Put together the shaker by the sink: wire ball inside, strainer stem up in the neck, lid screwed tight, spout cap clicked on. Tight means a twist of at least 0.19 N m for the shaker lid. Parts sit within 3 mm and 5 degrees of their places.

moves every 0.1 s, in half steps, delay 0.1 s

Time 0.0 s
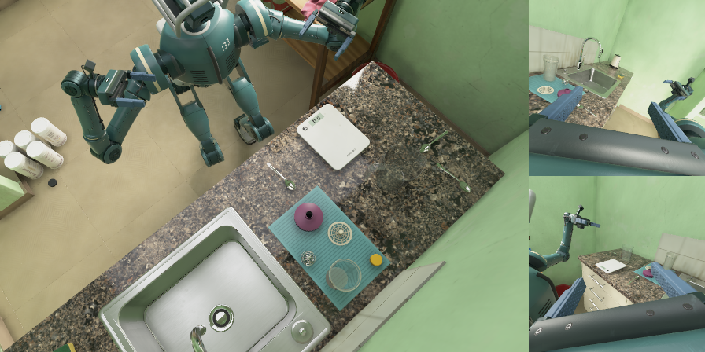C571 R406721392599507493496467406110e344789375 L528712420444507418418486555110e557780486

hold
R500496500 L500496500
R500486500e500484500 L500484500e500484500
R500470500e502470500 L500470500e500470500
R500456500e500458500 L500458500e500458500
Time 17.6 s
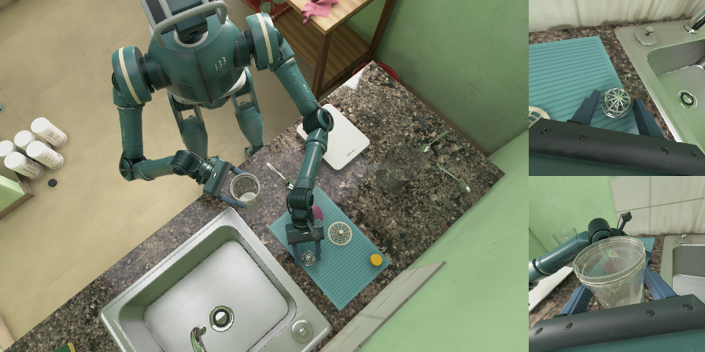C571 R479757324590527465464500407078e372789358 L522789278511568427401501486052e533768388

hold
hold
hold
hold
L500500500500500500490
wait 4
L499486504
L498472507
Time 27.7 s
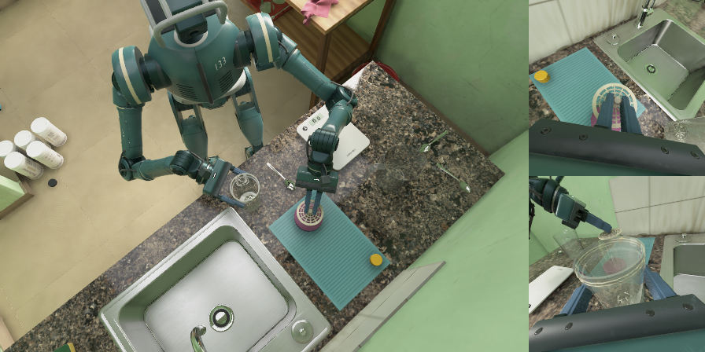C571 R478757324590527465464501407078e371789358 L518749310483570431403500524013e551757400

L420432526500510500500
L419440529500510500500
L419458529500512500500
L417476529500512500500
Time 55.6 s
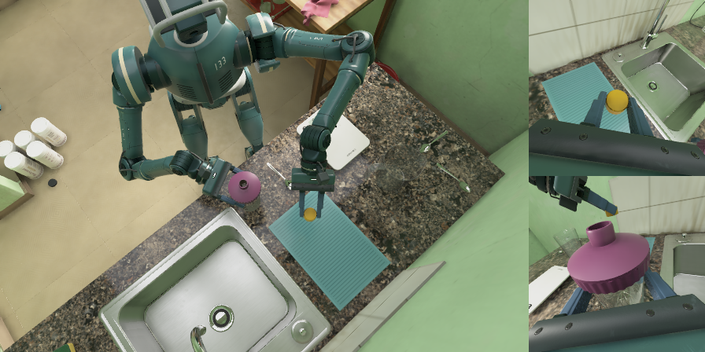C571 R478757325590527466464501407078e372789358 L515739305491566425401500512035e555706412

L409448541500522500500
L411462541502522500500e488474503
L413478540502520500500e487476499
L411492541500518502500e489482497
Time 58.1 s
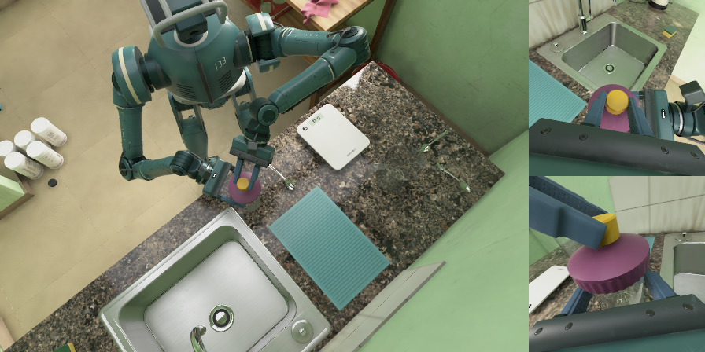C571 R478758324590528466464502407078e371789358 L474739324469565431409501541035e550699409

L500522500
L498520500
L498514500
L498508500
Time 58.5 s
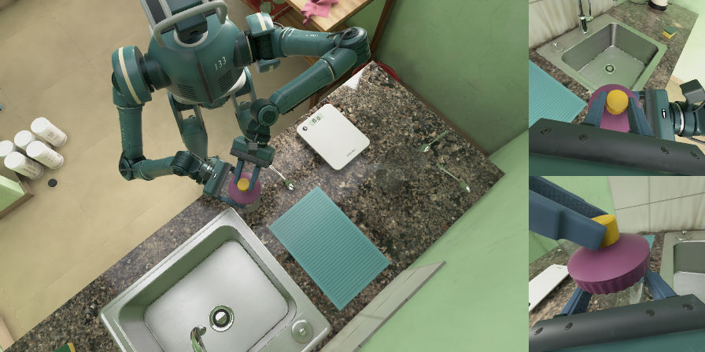C571 R478759324590528466464502407078e371789358 L474740324469565430409501541035e550699409

L498498500
L498492500
L498490500
L498490500
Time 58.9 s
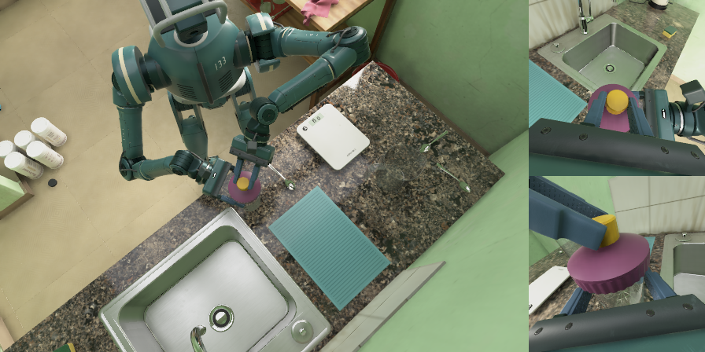C571 R478757325590527466464502407078e372789358 L474738325470566431409502541035e549699409

hold
L498494499
hold
hold
L500500500500500500515
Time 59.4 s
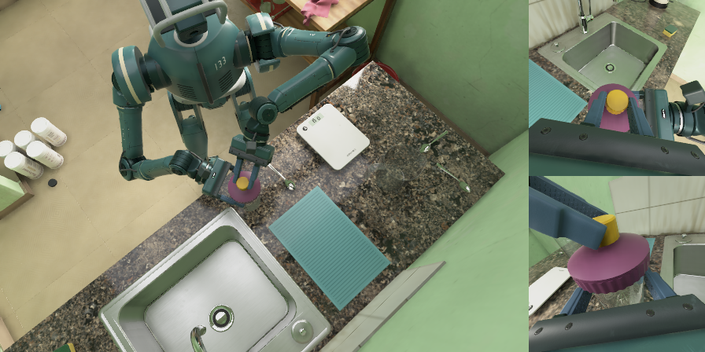C571 R478756324590526466464502407078e372789358 L473738325470566431409502541035e549698408

L500502500
L501498504
L504488509500500502500
L510474522
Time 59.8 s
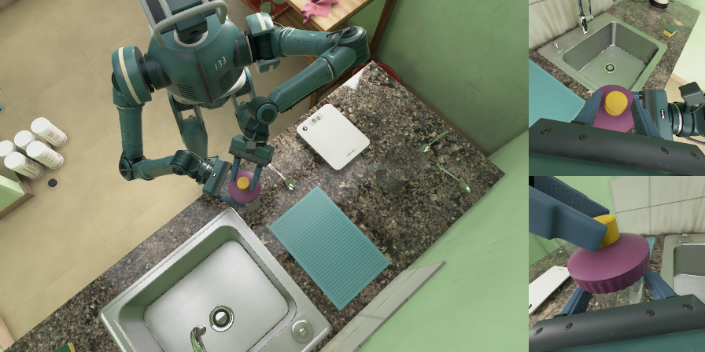C571 R478757325590527466464501407078e372789358 L473738325470566431409502541050e549698409

R502500500 L515468533e513490536
R512500497500498500500 L521468550
R527500493 L528472563
R548500486500496500500 L536480578
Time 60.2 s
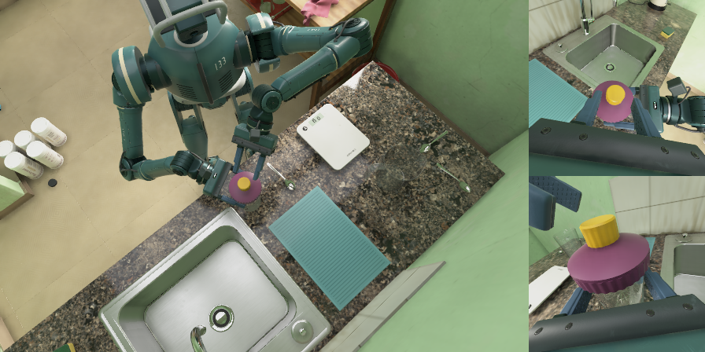C571 R479757324590527466464501407078e372789358 L476731332470566431409501541050e552697416

R567502481500494500500 L538490585
R584502475500494502500 L535496580
R594502472499494502500 L530498569
R597502469498492500500 L523498550
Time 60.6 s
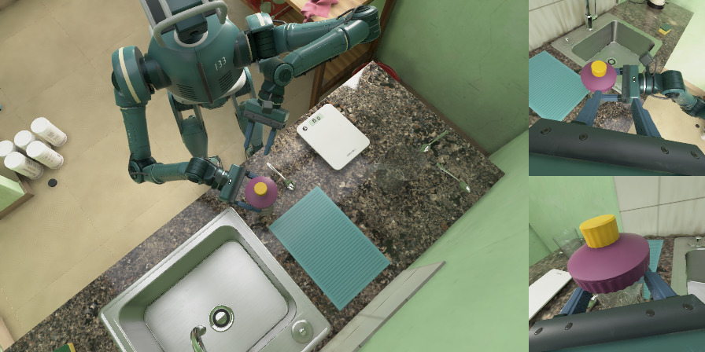C571 R496758319591528470469501405078e388784353 L485728350470566431409502541050e562704434

R597504469500492500500 L514500532
R596504472500492500500 L506500515
R590506473500492500500
R579512476500494500500
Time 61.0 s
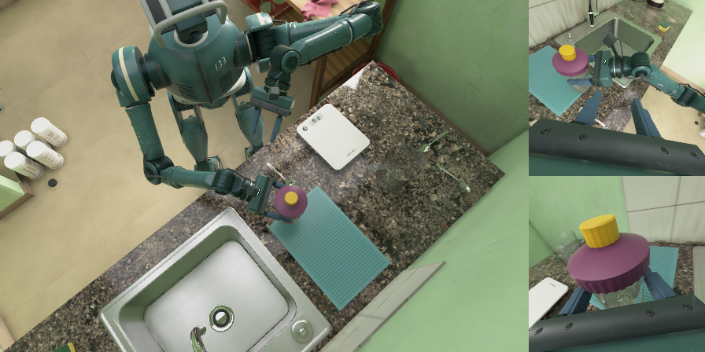C571 R514759314593529475474501403078e400778351 L488728356470566431409502541050e563706438

R567518479498494500500
R548522486498494500500
R531522492500496500500
R515520494500498500500
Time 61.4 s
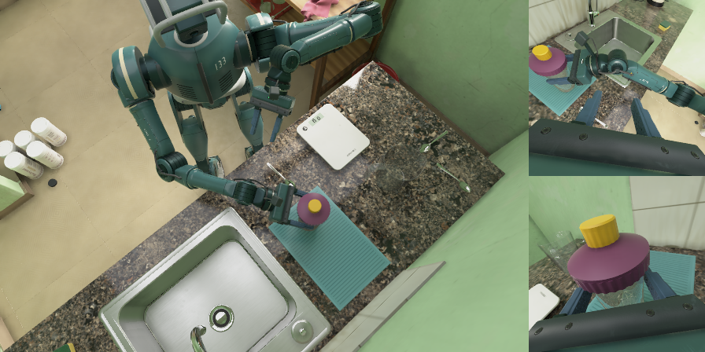C571 R529763310594529480479500402078e412770351 L488728356470566431409502541050e563706438

R506516499
R501514498
R501516498
hold
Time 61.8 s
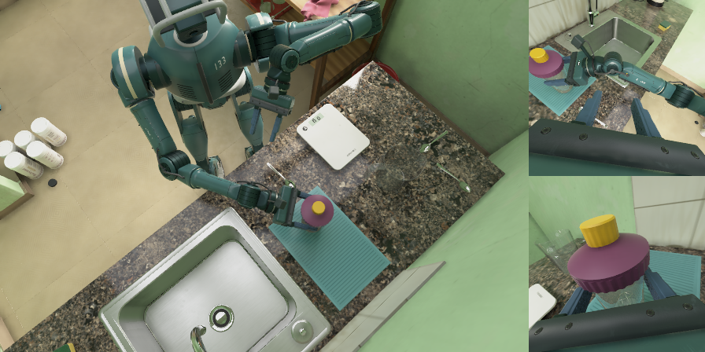C571 R531765309594528481480500402078e414770352 L487728357470566431409502541050e563706438

hold
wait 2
L503500497
hold
hold
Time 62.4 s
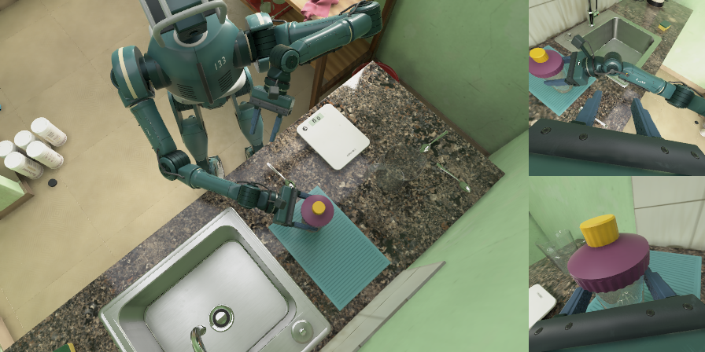C571 R531765309594528481480500402078e414770352 L488728356470566431409502541050e563706438

hold
R502502500500500500500
hold
L502500500
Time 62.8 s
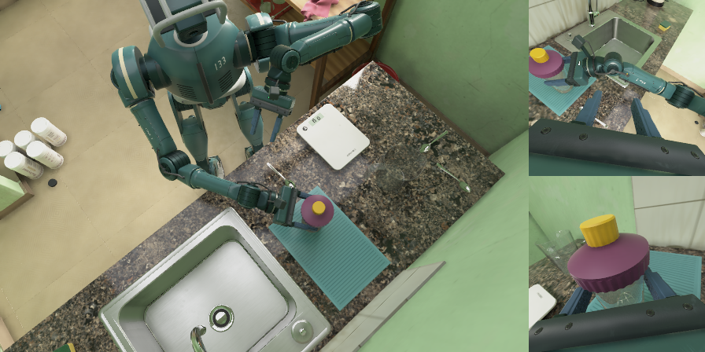C571 R531764309594527481480500402078e414770352 L488728356470566431409502541050e563707438

hold
R500500500
hold
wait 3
R500500500500500500522
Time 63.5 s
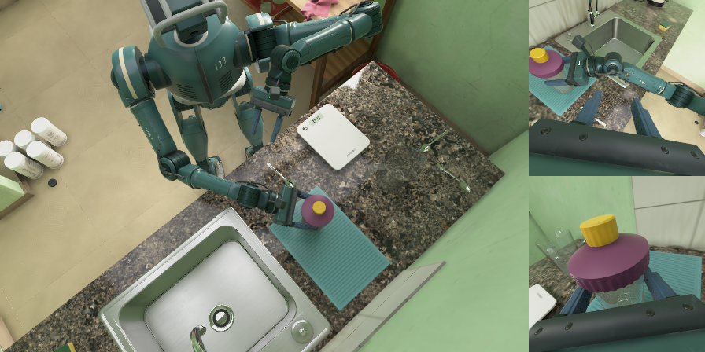C571 R531764309594527481480500402078e414770352 L488728356470566431409502541050e563707438

hold
hold
hold
hold
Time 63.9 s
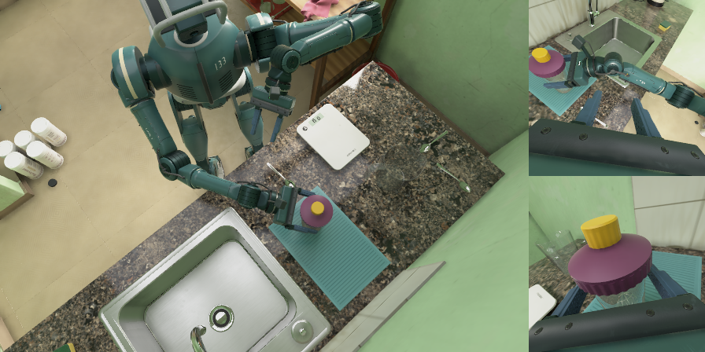C571 R531764309594527481480500402100e414770352 L488728356470566431409502541050e563707438

hold
R496502499500500502510
R486508501
R472506505501500504500
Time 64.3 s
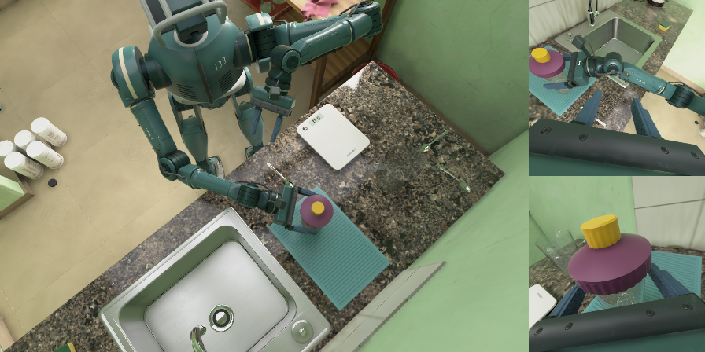C571 R531765309594528481480500402103e414770352 L488728356470566431409502541050e563707438

R457496509
R443480512501500504500
R434470517502500508500
R429460522502500516500
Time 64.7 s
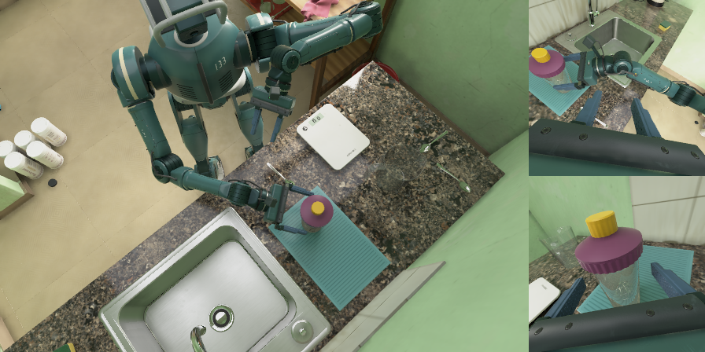C571 R520763311593531481480500402110e403774349 L488728356470566431409502542050e563707438

R428450526504500524500
R431444528507500529500
R437444528508498531500
R450454523507498527500
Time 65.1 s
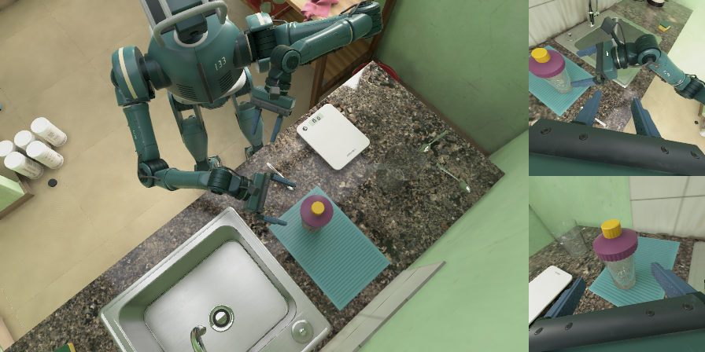C571 R505752317586548482480500402110e396765343 L488728356470566431409502542050e563707438

R467466517503500522500
R482480511503500512500
hold
R498500499500498502500
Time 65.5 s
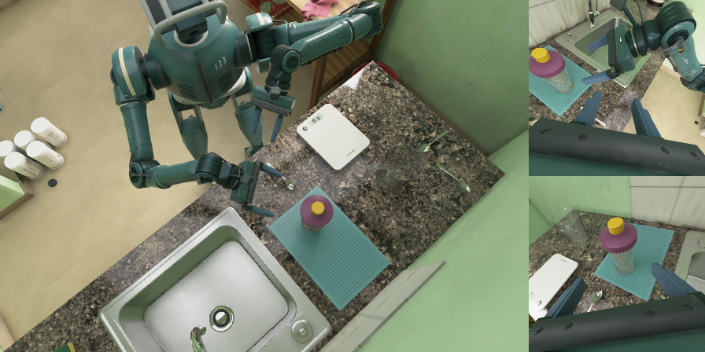C571 R499746320580558483480500402110e395759341 L488728356470566431409502541050e563707438

R500500500
R500500500500500500500
hold
R500500500
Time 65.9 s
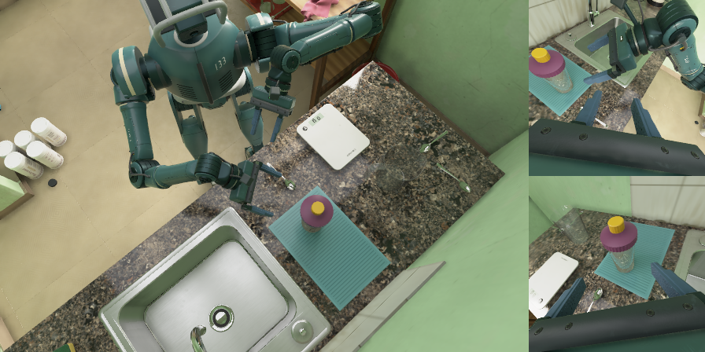C571 R498746320579559484480500402110e395759340 L488728356470566431409502541050e563707438

hold
hold
hold
hold
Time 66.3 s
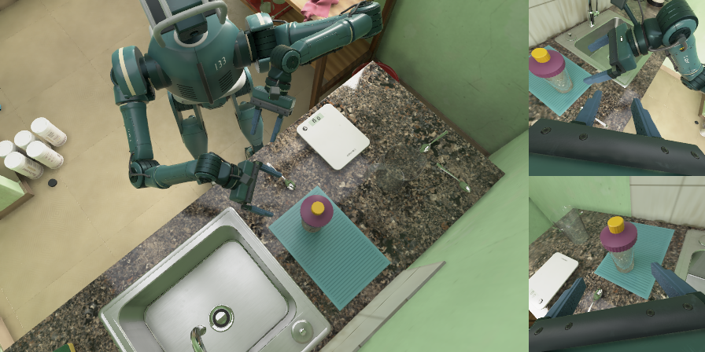C571 R498746320579559484480500402110e395759341 L488728356470566431409502541050e563707438

hold
hold
hold
hold
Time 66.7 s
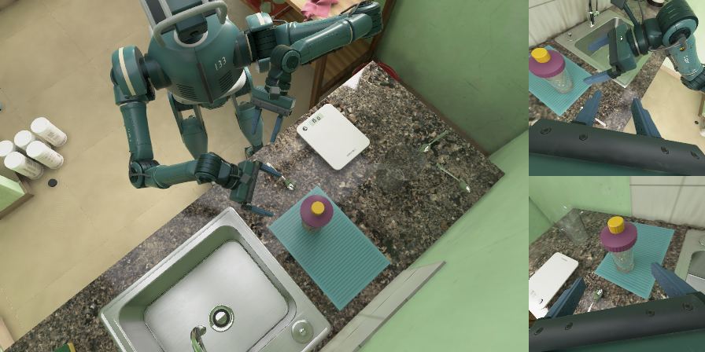C571 R498746320579559484480500402110e395759341 L488728356470566431409502541050e563707438

done
